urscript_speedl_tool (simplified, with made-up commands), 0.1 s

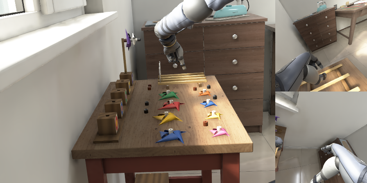R 377 -26 1609, 0 100 0, -76 0 65, 96, tips 15 -12 123, 21 106 124, 4 106 125, -13 107 122, -28 104 102. L 174 335 1447, 32 95 -2, -7 1 -100, 8, tips 15 -30 125, 15 -63 125, 7 -44 74, -10 -40 66, -21 -39 60. Base. Camera 393, -2 29 96, 100 8 0

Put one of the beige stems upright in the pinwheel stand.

right: speedl(in_tool([0.000, 0.000, 0.000, 0.00, 0.00, 0.00]), a=5)
right: rq_move(0)
right: set_thumb([0.000, 0.000, 0.000])
right: set_index([0.000, 0.000, 0.000])
right: set_middle([0.000, 0.000, 0.000])
right: set_ring([0.000, 0.000, 0.000])
right: set_little([0.000, 0.000, 0.000])
left: speedl(in_tool([-0.017, -0.002, 0.073, 0.00, 0.00, 0.00]), a=5)
left: rq_move(232)
left: set_thumb([0.000, 0.000, 0.000])
left: set_index([0.000, 0.000, 0.000])
left: set_middle([0.000, 0.000, 0.000])
left: set_ring([0.000, 0.000, 0.000])
left: set_little([0.000, 0.000, 0.000])
set_base([0.000, 0.000, 0.00])
